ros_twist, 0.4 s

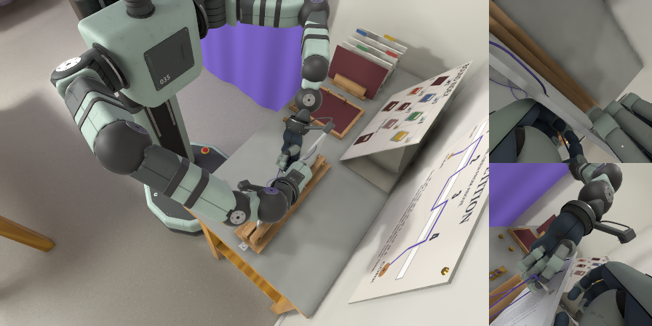R 562 5 970, -1 34 -94, -5 94 34, 10, tips 14 23 91, 14 55 92, 6 37 62, -9 34 55. L 520 -3 967, 14 -98 -15, -11 -16 98, 0, tips 15 -32 90, 16 -42 92, 6 -37 57, -9 -35 51. Base. Camera 678 -334 1620, -33 38 -86, 75 66 0

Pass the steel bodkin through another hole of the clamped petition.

right_twist: {linear: {x: 0.001, y: -0.003, z: -0.003}, angular: {x: 0.00, y: 0.10, z: -0.06}}
right_gripper: {position: 0.001}
right_thumb: {thumb_x: 0.000, thumb_y: 0.005, thumb_z: 0.000}
right_index: {index_x: 0.002, index_y: -0.017, index_z: 0.000}
right_middle: {middle_x: 0.000, middle_y: 0.000, middle_z: 0.000}
right_ring: {ring_x: 0.000, ring_y: 0.000, ring_z: 0.000}
left_twist: {linear: {x: 0.000, y: 0.000, z: 0.000}, angular: {x: 0.00, y: 0.00, z: 0.00}}
left_gripper: {position: 0.000}
left_thumb: {thumb_x: 0.000, thumb_y: 0.000, thumb_z: 0.000}
left_index: {index_x: 0.000, index_y: 0.000, index_z: 0.000}
left_middle: {middle_x: 0.000, middle_y: 0.000, middle_z: 0.000}
left_ring: {ring_x: 0.000, ring_y: 0.000, ring_z: 0.000}
cmd_vel: {linear: {x: 0.000, y: 0.000}, angular: {z: 0.000}}
